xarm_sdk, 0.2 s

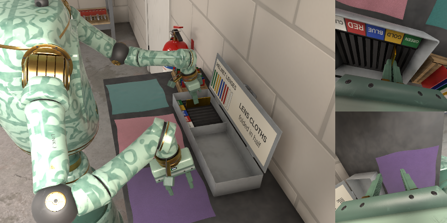R 351 -382 123, 26 -1 -97, -96 1 -26, 50. L 558 119 56, 25 0 -97, 0 100 0, 2. Base. Camera 160 -998 861, 19 78 -59, 97 -24 0
right.set_servo_cartesian([351.4, -381.5, 122.9, -164.8, -0.4, -91.0])
right.set_gripper_position(385)
left.set_servo_cartesian([558.4, 119.3, 56.5, -179.8, 14.6, -179.7])
left.set_gripper_position(16)
base.move(0.0, 0.0, 0.0)

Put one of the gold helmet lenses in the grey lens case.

right.set_servo_cartesian([351.5, -381.6, 122.9, -164.8, -0.4, -91.0])
left.set_servo_cartesian([557.6, 118.5, 57.0, -179.7, 14.6, -179.6])
left.set_gripper_position(88)
base.move(0.1, 0.1, 0.0)
